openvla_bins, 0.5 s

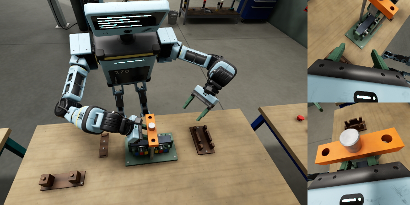R -7 147 705, 78 32 54, 13 76 -64, 38. L 183 48 729, -55 77 31, -60 -63 49, 80. Base. Camera 797, 4 -65 -76

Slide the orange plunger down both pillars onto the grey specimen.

128 138 140 128 128 128 65 128 128 128 128 128 128 185 128 128 128
